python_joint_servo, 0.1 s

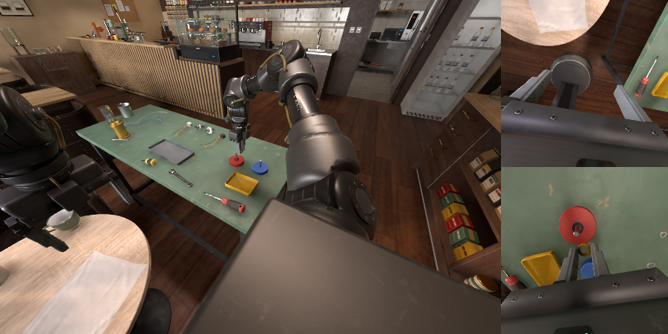R joints -52 125 17 78 -55 28 108, 483 -625 87, -1 0 -100, 0 -100 0, 23. L joints 139 -12 -120 91 -46 47 -161, 452 -68 271, 0 0 -100, 0 -100 0, 110. Torso joints 719. Camera 94 -72 572, 39 -64 -66, -86 -52 0
right.servo_j([-0.905, 2.182, 0.305, 1.364, -0.957, 0.492, 1.892])
right.gripper.move(0.023)
left.servo_j([2.429, -0.214, -2.093, 1.581, -0.802, 0.825, -2.811])
left.gripper.move(0.110)
torso.move(0.719)

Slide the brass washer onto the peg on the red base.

right.servo_j([-0.978, 2.226, 0.338, 1.307, -0.922, 0.517, 1.916])
right.gripper.move(0.000)
left.servo_j([2.429, -0.216, -2.092, 1.579, -0.802, 0.826, -2.810])
